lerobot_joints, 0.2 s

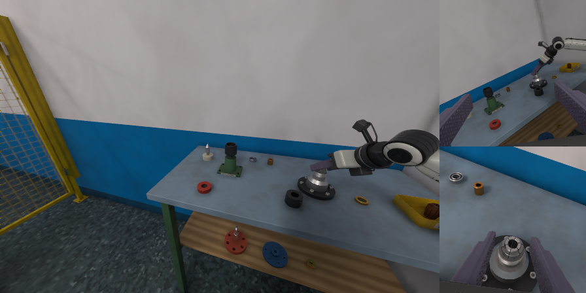R joints -40 75 60 116 64 -68 -150, 482 -551 103, 73 -21 -65, -27 -96 0, 54. L joints 31 43 30 136 -63 79 -10, 325 167 309, 37 -93 -7, -92 -36 -14, 128. Torso joints 213. Camera 157 -30 398, 87 -30 -40, -33 -95 0
{"right_j1.pos": -40.3, "right_j2.pos": 75.4, "right_j3.pos": 59.6, "right_j4.pos": 115.6, "right_j5.pos": 63.8, "right_j6.pos": -67.9, "right_j7.pos": -150.1, "right_grip.pos": 42, "left_j1.pos": 30.7, "left_j2.pos": 42.7, "left_j3.pos": 30.5, "left_j4.pos": 135.7, "left_j5.pos": -63.1, "left_j6.pos": 79.2, "left_j7.pos": -10.2, "left_grip.pos": 100, "t1.pos": 213.3}

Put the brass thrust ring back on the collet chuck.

{"right_j1.pos": -39.2, "right_j2.pos": 76.7, "right_j3.pos": 60.8, "right_j4.pos": 115.2, "right_j5.pos": 64.6, "right_j6.pos": -70.5, "right_j7.pos": -149.2, "right_grip.pos": 42, "left_j1.pos": 30.6, "left_j2.pos": 42.6, "left_j3.pos": 30.5, "left_j4.pos": 135.7, "left_j5.pos": -63.1, "left_j6.pos": 79.2, "left_j7.pos": -10.2, "left_grip.pos": 100, "t1.pos": 213.4}
